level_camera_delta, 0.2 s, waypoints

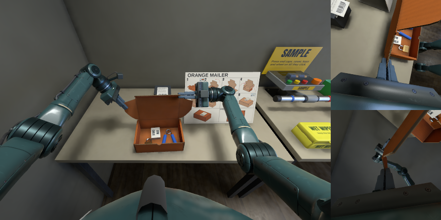R 68 355 478, -100 0 -4, 3 73 -68, 2. L -201 434 493, 50 87 0, 6 -4 -100, 2. Base. Head -4 43. Camera 609, 0 68 73, 100 0 0

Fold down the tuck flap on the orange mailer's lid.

R500509495530500501501 L500505500499499500501 B500500500
